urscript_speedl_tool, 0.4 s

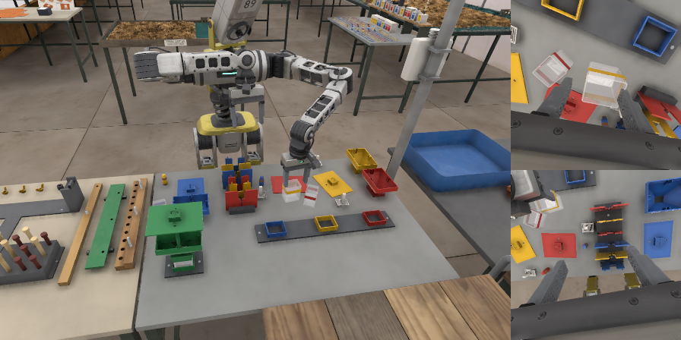R -11 519 940, 7 98 -18, -96 2 -28, 86. L 165 702 840, 1 100 0, -95 1 -31, 66. Base. Camera 1651, 2 61 79, 100 -3 0

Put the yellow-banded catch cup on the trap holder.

speedl(in_tool([0.029, -0.078, 0.156, 0.11, 0.80, -0.20]), a=5) # right
rq_move(56) # right
speedl(in_tool([0.032, -0.007, -0.108, -0.02, 0.00, -0.33]), a=5) # left
rq_move(102) # left
set_base([0.000, 0.000, 0.000])
